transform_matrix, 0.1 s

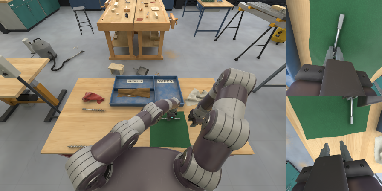R 357 -347 910, 1 0 -100, 100 1 1, 36. L 442 -211 817, 0 0 -100, -100 0 0, 12. Base. Head 0 52. Camera 18 -3 1669, 61 0 -79, 0 -100 0
right matrix: -0.007 1.000 0.007 0.357 1.000 0.007 0.001 -0.347 0.001 0.007 -1.000 0.910; gripper: 0.036
left matrix: -0.001 -1.000 -0.004 0.442 -1.000 0.001 0.000 -0.211 0.000 0.004 -1.000 0.817; gripper: 0.012
base: 0.000 0.000 0.000
head: 0.000 0.909

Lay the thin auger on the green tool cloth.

right matrix: -0.007 1.000 0.007 0.357 1.000 0.007 0.001 -0.346 0.001 0.007 -1.000 0.910
left matrix: -0.001 -1.000 -0.004 0.442 -1.000 0.001 0.000 -0.211 0.000 0.004 -1.000 0.816; gripper: 0.000
